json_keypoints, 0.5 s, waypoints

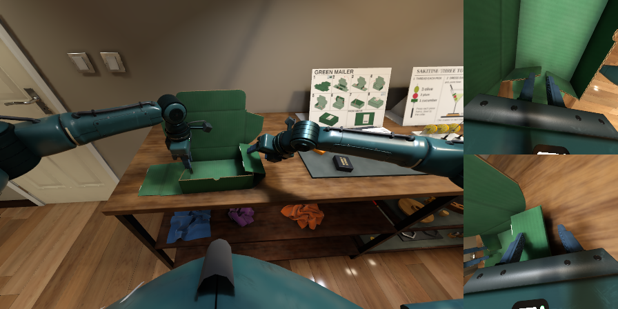R 532 -135 83, 57 35 -75, 2 -91 -41, 67. L 516 121 73, 8 -1 -100, -100 -3 -8, 23. Base. Camera 111 -7 457, 75 -5 -66, -7 -100 0
{"right": {"points": [464.2, -177.1, 172.9, 531.6, -95.8, 101.3, 533.1, -175.0, 65.6]}, "left": {"points": [506.2, 122.0, 192.3, 494.5, 120.6, 70.9, 537.8, 121.8, 74.5]}, "base": [0.0, 0.0, 0.000]}

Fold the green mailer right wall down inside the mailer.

{"right": {"points": [469.3, -159.3, 171.0, 536.4, -78.2, 98.8, 537.9, -157.5, 63.4]}, "left": {"points": [507.9, 140.1, 176.3, 492.8, 139.9, 55.1, 539.0, 141.2, 58.1]}, "base": [0.1, 0.0, 0.000]}
